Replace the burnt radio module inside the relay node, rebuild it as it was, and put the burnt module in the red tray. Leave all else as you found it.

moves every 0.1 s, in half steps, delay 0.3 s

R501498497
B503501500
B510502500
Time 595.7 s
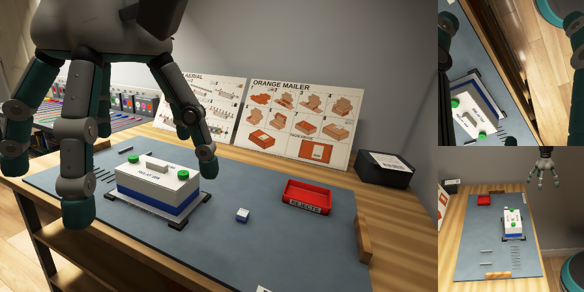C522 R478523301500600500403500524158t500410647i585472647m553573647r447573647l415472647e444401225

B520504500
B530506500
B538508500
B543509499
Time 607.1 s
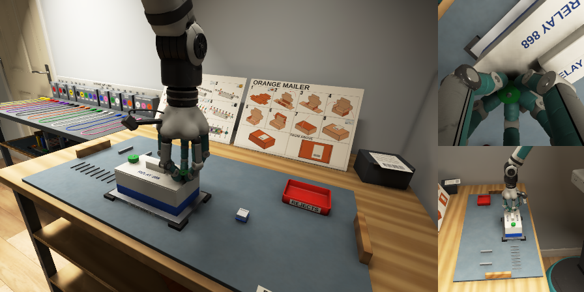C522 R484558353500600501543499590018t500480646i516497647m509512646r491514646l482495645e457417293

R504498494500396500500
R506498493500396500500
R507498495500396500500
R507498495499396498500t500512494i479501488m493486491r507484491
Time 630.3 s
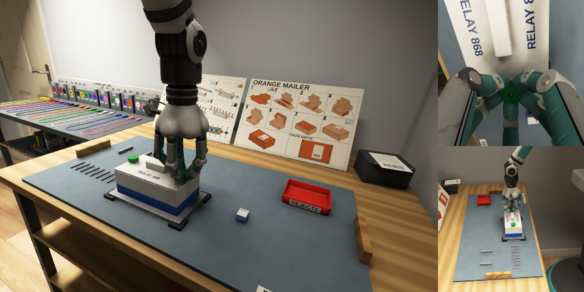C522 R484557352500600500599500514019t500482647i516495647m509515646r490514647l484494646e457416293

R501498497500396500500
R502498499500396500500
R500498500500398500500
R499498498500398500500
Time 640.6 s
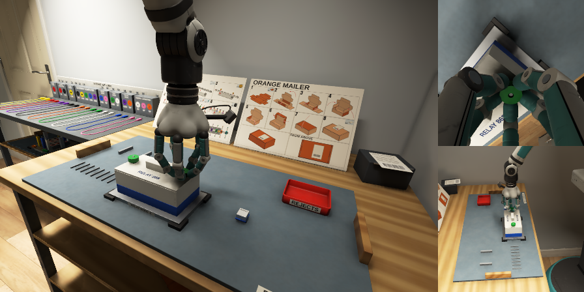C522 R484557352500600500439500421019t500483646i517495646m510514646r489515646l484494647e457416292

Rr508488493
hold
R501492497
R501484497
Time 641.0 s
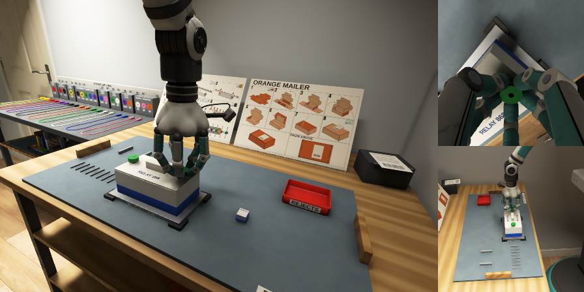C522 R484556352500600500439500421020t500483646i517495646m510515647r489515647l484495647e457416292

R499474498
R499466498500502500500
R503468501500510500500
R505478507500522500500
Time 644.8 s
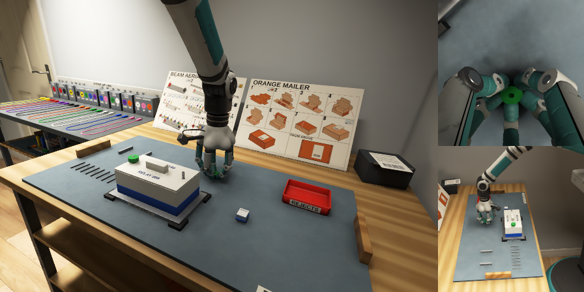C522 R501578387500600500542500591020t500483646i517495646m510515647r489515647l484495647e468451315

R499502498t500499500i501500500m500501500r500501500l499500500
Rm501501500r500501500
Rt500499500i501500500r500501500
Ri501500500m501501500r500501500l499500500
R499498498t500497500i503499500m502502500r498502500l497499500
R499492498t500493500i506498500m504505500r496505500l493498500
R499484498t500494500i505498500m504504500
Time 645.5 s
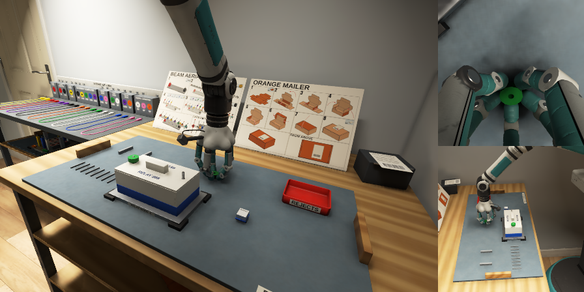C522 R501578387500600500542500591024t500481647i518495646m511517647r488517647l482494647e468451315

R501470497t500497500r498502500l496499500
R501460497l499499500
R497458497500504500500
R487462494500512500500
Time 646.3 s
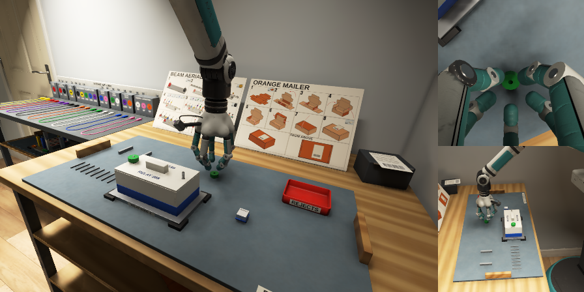C522 R499568387500600500548500587036t500474647i524493646m515521647r485521647l476492647e466444312

R414446466498588501500
R414450466498588501500
R414458466500588500500
R414466466501588502500
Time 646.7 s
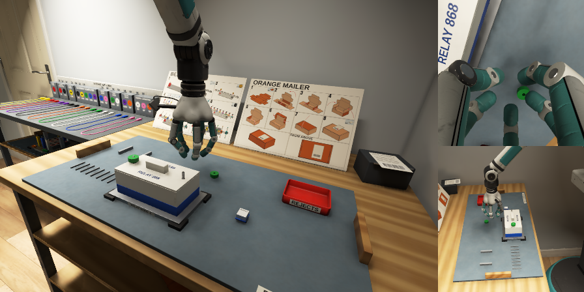C522 R483557380501600501587499550035t500474647i524493646m515520647r484521647l476492647e458431307

R419476467501586502500
R423490467499582503500
R432504472499570503500
R452512480500550500500
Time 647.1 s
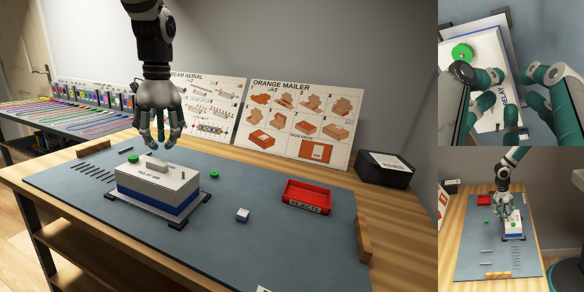C522 R464549374501600501599500486035t500474647i524493646m515520647r484521647l476492647e448419300

R473518487500530500500
R489526493501514502500
R499530496
R501526497
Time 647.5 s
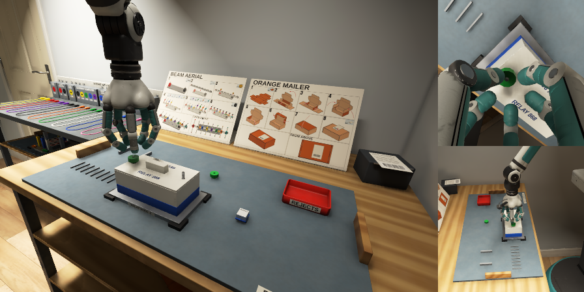C522 R451550369501600500582500443035t500474647i524492646m515520647r484521647l476492647e441415296

R503522497500500500500
R503518497
R501512497
R501508497
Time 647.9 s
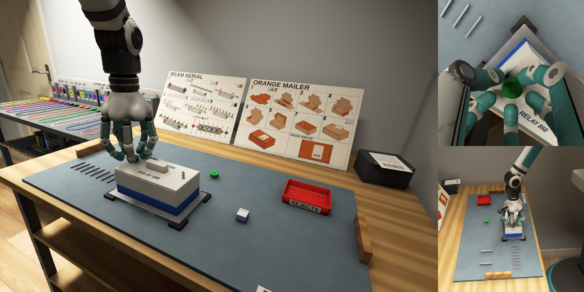C522 R450556368500600500580500440035t500474647i524492646m515520647r484521647l476492647e441418299

hold
hold
R501502497500496500500t500503500i498500500m498498500r502497500l503501500
R501498497500490500500t500505500i496501500m497496500r503496500l505502500
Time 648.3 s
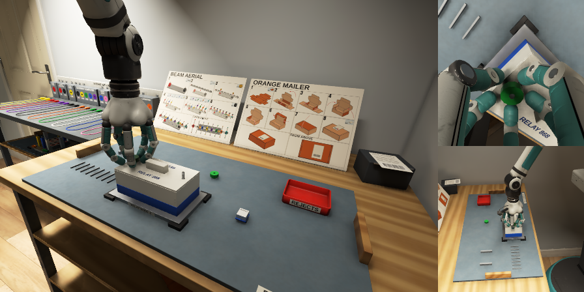C522 R451559368500600500580500440035t500474647i524492646m515520647r485521647l476492647e441419301

R501498497500480500500t500505500i496501500m497496500r503496500l505502500
R501498497500466500500t500505500i495501500m497495500r504496500l505502500
R501498497500450500500t500505500i495501500m497496500r503496500l505502500
R501498497501440502500t500505500i495502500m500499500r503495500l505502500
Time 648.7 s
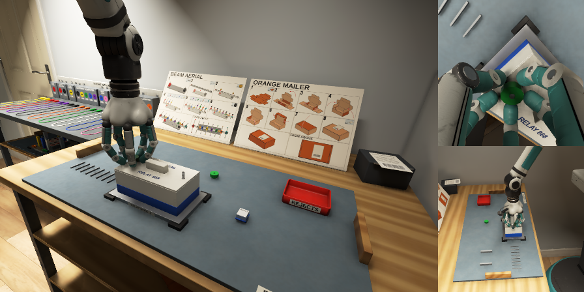C522 R451559368500600500583500444029t500478647i522493647m513518647r486518647l479493647e441420301

R501498497501436502500t500500499i497501500r502497500l506502500
R501500497500434500500t500505497i493502496m496491496r505494496l507503496
R502500499500440500500t500514492i482505489m489481488r512485488l517506488
R500500500500450500500t500520488i472508480m483474479r517477480l526510480
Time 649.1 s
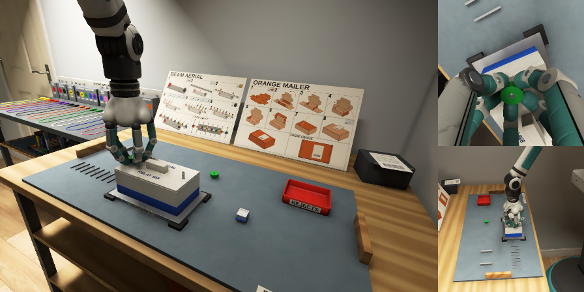C522 R451558368500600500598500480022t500482648i518494647m510517648r489515648l483494648e441419301

R500498500502470499500t500521487i471508479m483473478r518477479l527511479
Rt500520488i472508480m485473479r518477480
Ri472507481m486473480l526512480
Rl525512481
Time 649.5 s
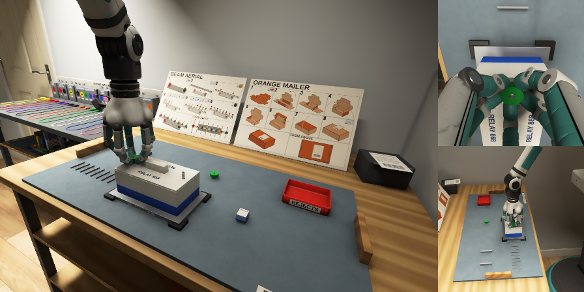C522 R451559368500600500598500521018t500483646i517495646m508516646r490513646l485494646e441420301

R500496500501498502500t500518489i474506482m487474482r517479482l524512482
R500496500501488502500t500516490i476505484m489476484r516481484l521512484
R500498500500472500500t500515492i477505486m490477486r515482486l520511486
R500498500500442500500t500514492i479505487m491478487r514483487l518510487
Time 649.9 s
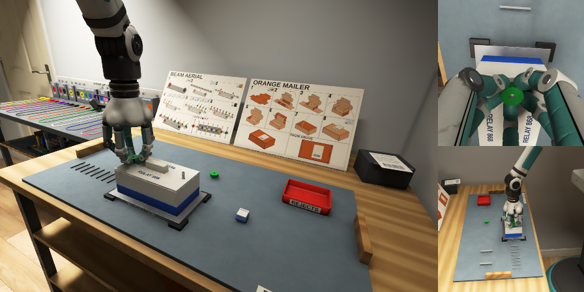C522 R451559368500600500597500524018t500484646i517495646m508516646r490513646l485494646e441419301

R500498500500414500500t500513493i480504488m491479488r513484488l518510488
R500498500500402500500l517510488
R498498501500400500500i481504489m492480488r512485488l516510489
R497498499500400500500t500513493
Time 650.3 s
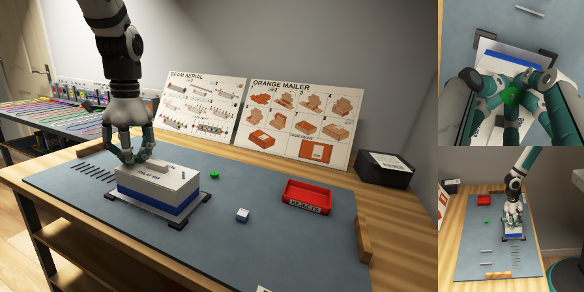C522 R451559368500600500584500554019t500483646i517495646m509516647r490514646l485494646e441420301

R497498499500400500500
R497498499500400500500t500512493r512485489
R497498499500400500500i482504489
R497498499500400500500
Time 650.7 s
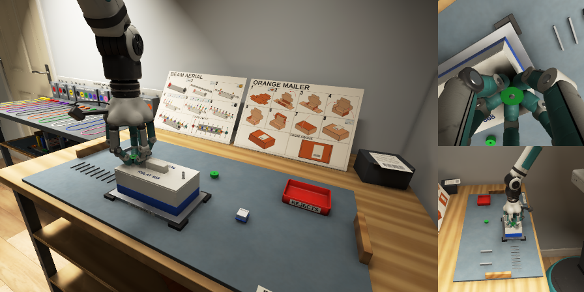C522 R451559368500600500524500597019t500483646i517494646m509516647r490514646l485495646e441419301

R497498497500400500500m492481489
R497498497500400500500
R497498497498398501500
R497498497498398501500t500512494r511486490l516509490
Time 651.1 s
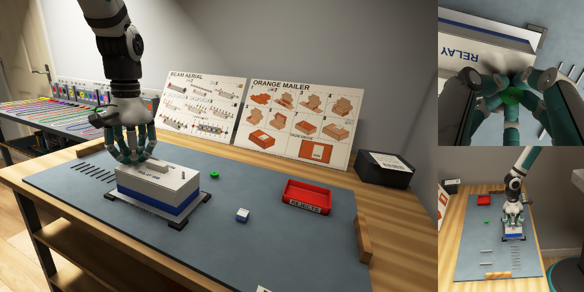C522 R451559368500600500451500587019t500483646i517494646m510515647r490514646l485495646e441419301

R499498496500400500500
R498498494500400500500
R498498494500400500500
R498498494500400500500i482506489r510486490
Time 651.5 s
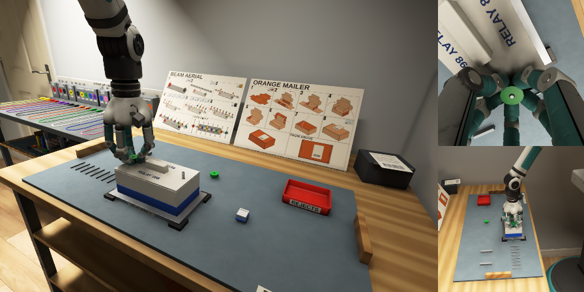C522 R451559369500600500404500529019t500482646i517493646m510515647r491514646l485495646e441420301

R500498496500400500500
R500498496500400500500
R500498496498404501500
R500498496498420501500
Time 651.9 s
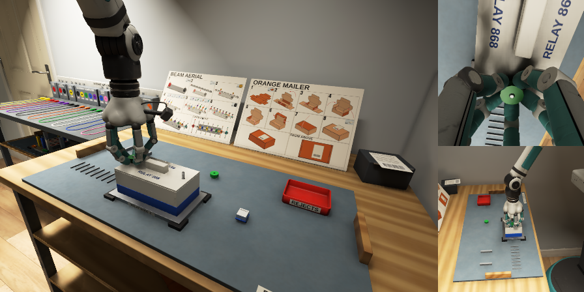C522 R451558369501600500411501455019t500482647i517493646m510515647r491514646l485495646e441419301

R500498496500442500500
R500498496501470502500
hold
R503500497500500500500
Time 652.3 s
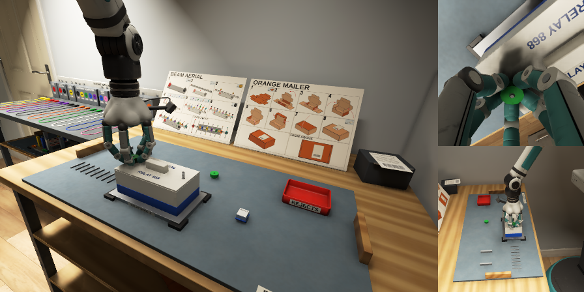C522 R450558368500600500457500410019t500482646i518493646m511515647r491514646l485495646e441420301

Rt501513493i482507489m490482489r509486491l515508490
hold
R503498497t501510495i486506492m492486492r507489493l512506493
R501496497t500503499i495502498m497495498r502496498l504502498
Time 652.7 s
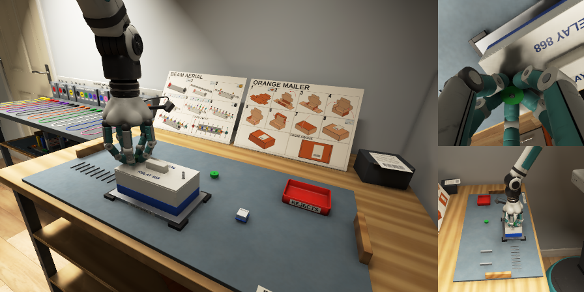C522 R450558368500600500464500407019t500482646i518493646m511515647r491514646l485495646e441419301

R501494497500504500500t500499500i500499500m501500500r500500499l499500500
R503494497500512500500i500499500r500501500
R503496497500522500500t500499499i500500499m500500499r500500499
R501496497501540502500i501500499m500501499r500500499l500500499
R501496497501558502500t500498499i503500499m502503499r498502499l498499499
R501498497500578500500t500496500i506499500m503504500r496504500l494498500
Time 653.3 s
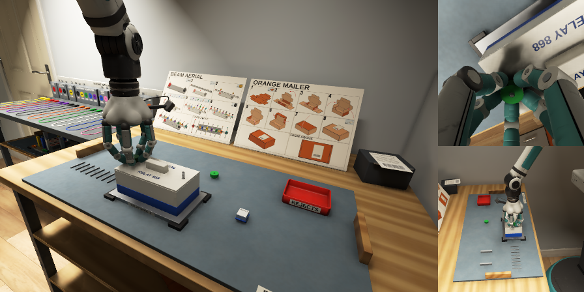C522 R450558368500600500461500408023t500480647i519492647m512516648r490515647l483494647e441419301

R501498497500594500500t500495500r495504500l493498500
R501498497500602500500t500498500i502500500r497503500l496499500
R501498497500602500500r499501501
R501498497500602500500i499501500
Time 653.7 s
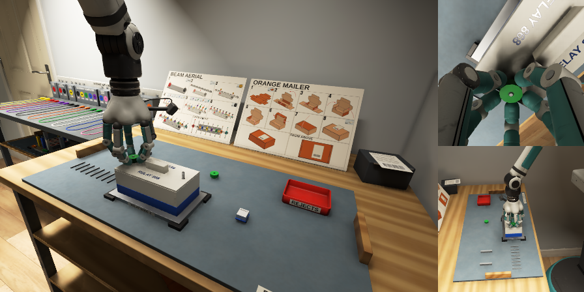C522 R451558368500600500426500433028t500478646i522492646m513518646r488517646l481493646e441419301

R501498497500602500500
R501498497500602500500
R501498497500602500500
R502498499500602500500
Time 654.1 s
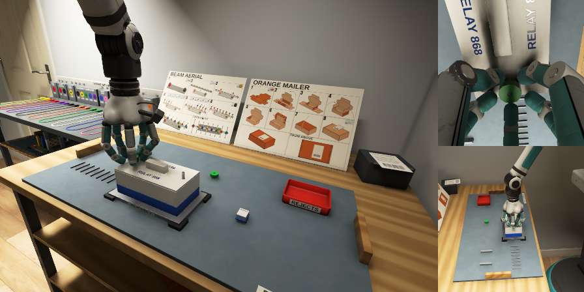C522 R450558368500600500400500504033t500475646i524492646m514520647r485520647l477492646e441419301

R502498499500602500500
R501498497500602500500
R501498497500602500500
R501498497500602500500
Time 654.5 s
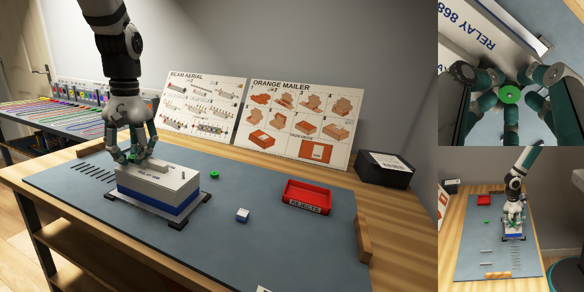C522 R450558368500600500431500573033t500476646i523492646m514520647r486520647l477492646e441419301

R501500497500602500500
R501498497500602500500
R501498497502602499500
R501498497502602499500
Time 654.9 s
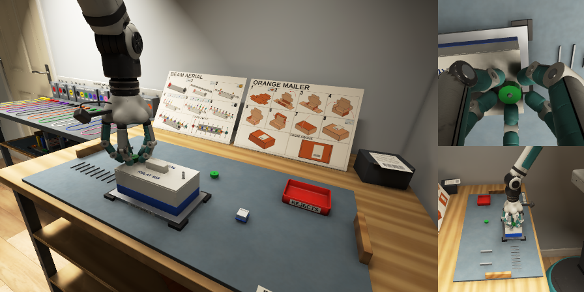C522 R450558368500600500502500600033t500476646i523492646m514520647r486520647l477492646e441419301

R503498497501602502500
R503498497501602502500
R501498497500602500500
R501498497500602500500
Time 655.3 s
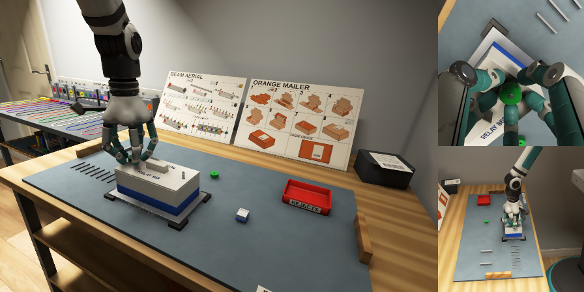C522 R450558368501600500571500570033t500476646i523492646m514520647r486520647l477492646e441419301

R501498497500602500500
R501498497500602500500
R501498497500602500500
R501498497502602499500
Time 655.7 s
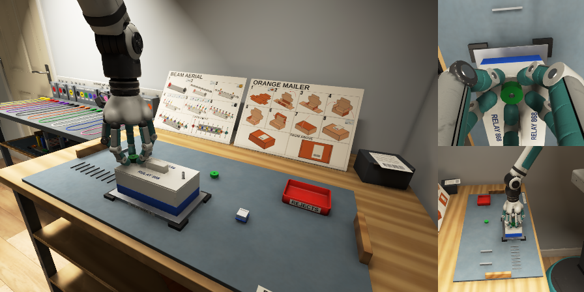C522 R450558368500600500600500500033t500476646i523492646m514520647r486520647l477492646e441419301

R501498497502602499500
R501498497500602500500
R501498497500588500500
R502498499500566500500
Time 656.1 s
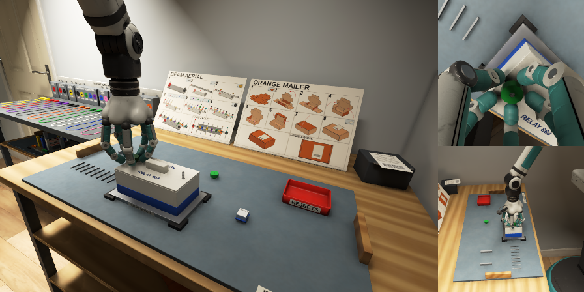C522 R450558368500600500572500430033t500476646i523492646m514520647r486520647l477492646e441419301

R501498497500538500500
hold
hold
hold
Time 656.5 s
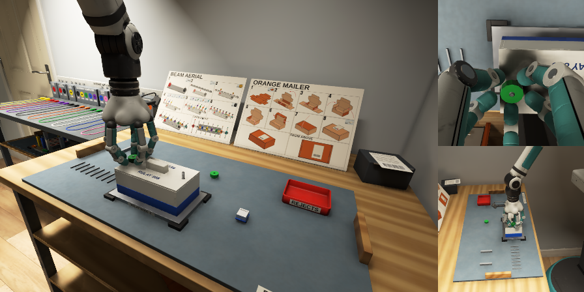C522 R450558368500600500515500401033t500476646i523492646m514520647r486520647l477492646e441419301

hold
hold
R504498499
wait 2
Rm499499499r501499499
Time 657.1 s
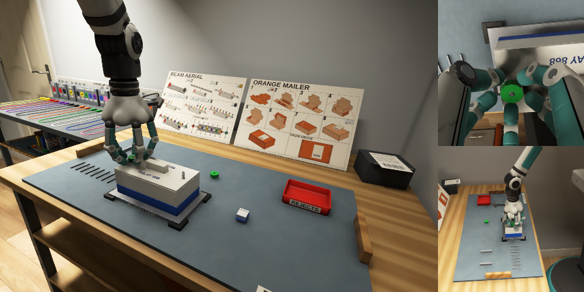C522 R450558368500600500509500400033t500476646i523492646m514520647r486520647l477492646e441419301

R504498499500498500500t500504500i497501500m497496499r503496499l503501500
R504498499501494502500i496501500m497496500r503496500l504501500
R501498497501490502500t500504500i496501500m498496500r502496500
R501498497500478500500t500504500i496502500m498496500r503496500l504501500
R501498497502464499500t500504500i496502500m497496500r500501500l504502500
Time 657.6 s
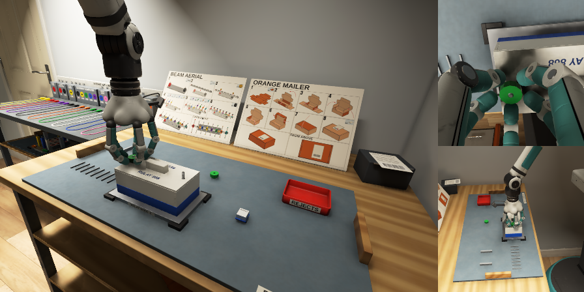C522 R451558368500600500510500401028t500478646i522493646m513518646r487518646l478493646e441419301

R501498497502436499500t500499500i495502500m497496500l504502500
R501498497500412500500t500499500i495501500m500500499r500501499l500501500
R501498497500400500500t500506497i494501496m497494496r505493496l506502496
R501500497500398500500t500511495i488504492m492488492r509487493l513505492
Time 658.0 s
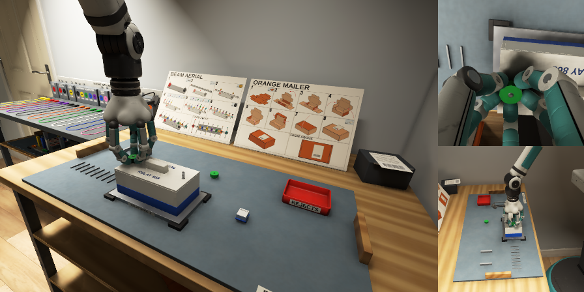C522 R451558368500600501532500405023t500481647i518495647m511515647r488517647l482494647e442419301

R501498497500398500500t500514493i483505488m489483489r512483490l518506489
R501498497500398500500i483505490r511485491
R501498497500398500500
R501498497500396500500m491485490r510485490
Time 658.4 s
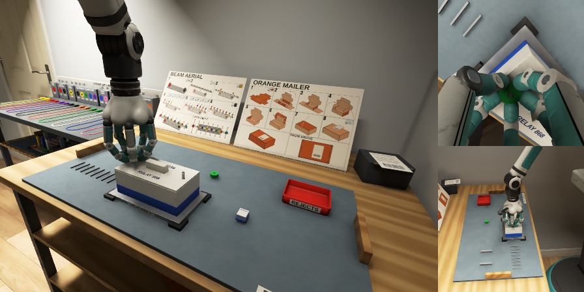C522 R451558368500600500588500453020t500482646i516495646m509515646r490515646l483494646e441419301

R503498497500396500500i484506490
R503498497500398500500
R503498497500398500500
R503498497500398500500
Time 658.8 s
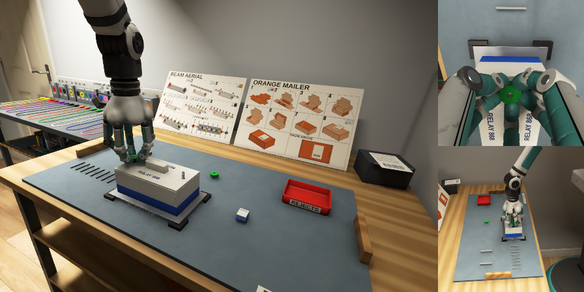C522 R451558369500600500596500529019t500482646i516495646m509514646r490515646l483494646e441419301

R503498497500398500500
R503498497500398500500
R503498497500398500500
R503498497500398500500
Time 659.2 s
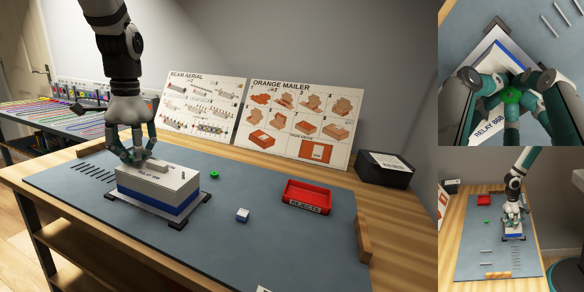C522 R451558368500600500549500587019t500482646i516495646m509514646r490515646l483494646e441419301

R504498499500396500500t500514493i485506491r509484490
R504498499500396500500
R504498499500398500500
R504498499500398500500
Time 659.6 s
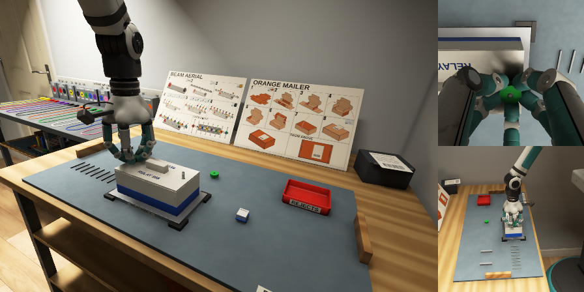C522 R451558368500600500473500596019t500482646i516495646m509514646r490515646l483494646e441419301

R504498499502398499500
R504498499502398499500
R504498499500398500500
R504498500500398500500
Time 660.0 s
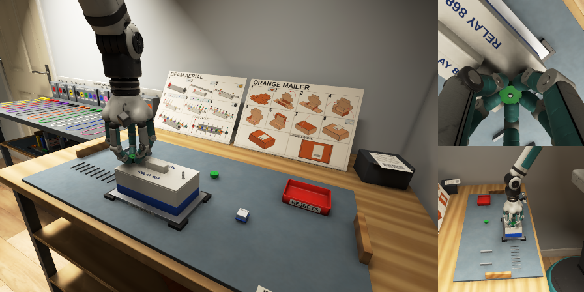C522 R451558368500600500413500550019t500482646i516495646m509514646r490515646l483494646e441419301

R502498499500398500500
R502498499500396500500
R502498499500396500500
R502498499501402502500t500514492i485505492m492484490r509483489l516506491
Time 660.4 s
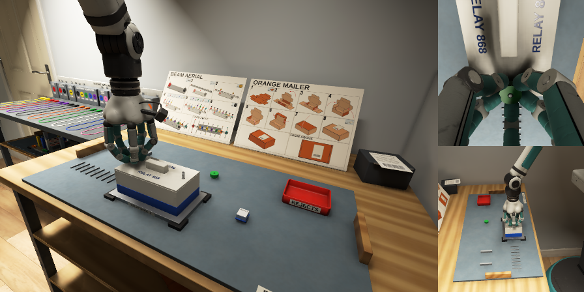C522 R451558368500600500403500475019t500482646i516495646m509514646r490515646l483494646e442419301

R502498499501420502500
R502498499502442499500
R502498499502468499500
hold
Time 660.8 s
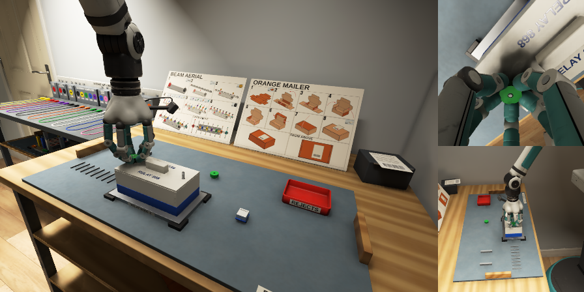C522 R451558368500600500446499416019t500482646i516495646m509514646r490515646l483494646e442419301

hold
R502498499500502500500t500510494i489504493m493487492r507487492l512504493
R502498499500504500500t500504498i496501498m498496498r502495498l504502498
R502498499500512500500t500499500i501500500m500501500r499500500l499500500
